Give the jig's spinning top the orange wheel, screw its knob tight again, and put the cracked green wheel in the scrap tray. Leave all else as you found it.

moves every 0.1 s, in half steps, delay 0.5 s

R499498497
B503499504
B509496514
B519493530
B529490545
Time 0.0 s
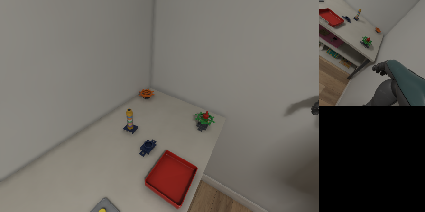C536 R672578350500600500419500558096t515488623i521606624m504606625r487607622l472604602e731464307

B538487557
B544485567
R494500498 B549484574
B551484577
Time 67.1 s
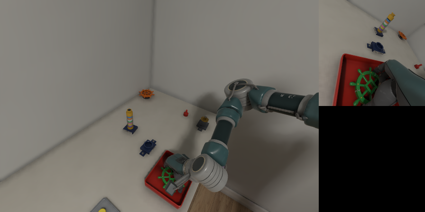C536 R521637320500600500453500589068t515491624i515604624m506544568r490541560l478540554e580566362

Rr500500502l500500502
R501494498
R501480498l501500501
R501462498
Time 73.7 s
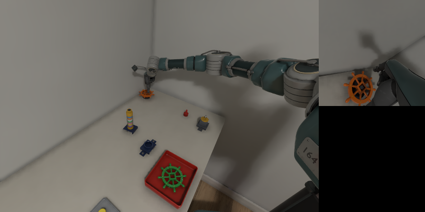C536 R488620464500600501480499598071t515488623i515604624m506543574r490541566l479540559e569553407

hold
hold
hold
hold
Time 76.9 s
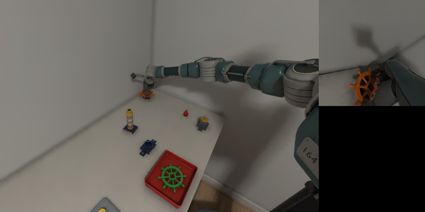C536 R487632465500600500484500599056t515499625i515595627m506544573r490540565l479540559e562559403

Rt501512501m500500497l500500498
Rm500500497r500501497l500500498
hold
R502498494m500501498r500501498l500501498
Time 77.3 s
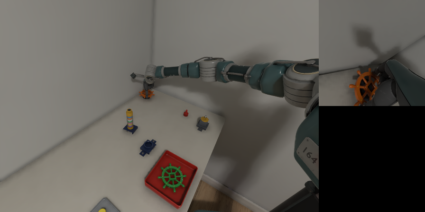C536 R487632465500600500484500599054t515499625i515594627m506544568r490540561l479540555e562559403

hold
hold
Rt500512501m500501499r500501499
hold
R503496497
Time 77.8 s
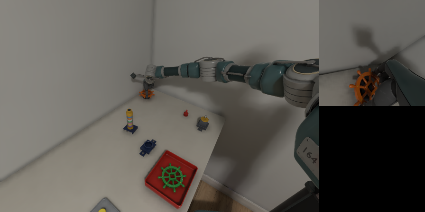C536 R487632465500600500484500599054t515499625i515594627m506544565r490541558l479541553e562559403

R503484497r499501499
R503470497
R504454495
R505444491
R507440488
R506442485
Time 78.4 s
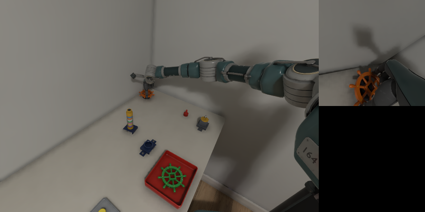C536 R487632465500600500484500599055t515499625i515594627m506545563r490542557l478542551e563559403

R505452487
R506462489
R504478491
hold
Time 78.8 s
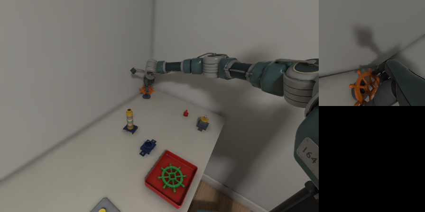C536 R488622464500600500485500599055t515499625i515594627m506545563r489542556l478542551e567554406

hold
hold
hold
B500501500
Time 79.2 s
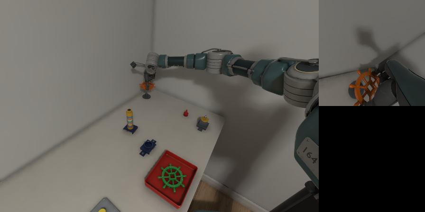C536 R488614462500600500485500599055t515499625i515594627m506545563r489542556l478542551e570551408

B497508500
B492521500
B487536500
B482548500
B479556500
B478558500
